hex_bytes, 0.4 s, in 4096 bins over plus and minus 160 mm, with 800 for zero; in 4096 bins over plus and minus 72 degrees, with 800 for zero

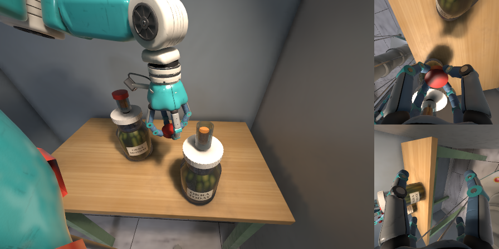R 155 338 -35, -3 62 78, -66 58 -48, 126, tips 0 -73 123, 73 0 123, 0 73 123, -73 0 123. L -42 214 255, -1 100 0, -45 -1 89, 36, tips 0 24 122, 25 0 122, 0 -25 122, -25 0 122. Base. Head 40 38. Camera 1184, 0 62 79, 100 0 0

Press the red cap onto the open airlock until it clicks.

8008008008008008000008008008008008008008008008008008008005C86A649A7FD806818D4E800800800800800800800800800800800800800800800800800
